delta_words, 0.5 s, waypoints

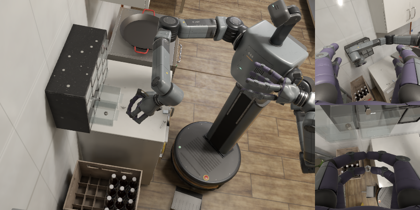R 28 1164 747, -61 78 15, 23 -1 97, 0, tips 22 -10 155, 22 6 155, -22 17 155, -22 -16 156. L 480 815 715, -87 7 49, 48 34 81, 151, tips 22 88 176, 22 -88 176, -22 -88 176, -22 88 176. Camera 2448, 11 82 56, 99 -13 0

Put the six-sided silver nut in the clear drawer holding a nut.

R left 45 up 102 near 45 ccw 5 tipleft 1t500502500i500497499m500499499r500501499 L right 0
